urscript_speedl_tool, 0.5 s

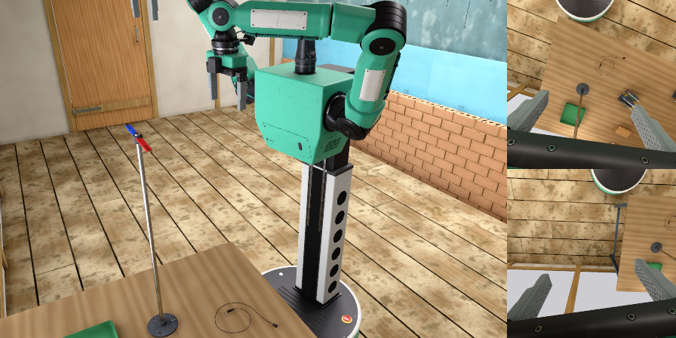R -357 146 1447, 0 100 0, 67 0 -74, 110. L -69 313 1046, 0 100 0, 65 0 -76, 110. Base. Camera 1716, 0 44 90, 100 0 0

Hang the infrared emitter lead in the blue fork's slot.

speedl(in_tool([0.000, 0.001, 0.000, 0.00, 0.00, 0.00]), a=5) # right
rq_move(0) # right
speedl(in_tool([-0.034, 0.036, 0.230, -0.01, 0.01, 0.07]), a=5) # left
rq_move(0) # left
set_base([0.000, 0.000, 0.000])
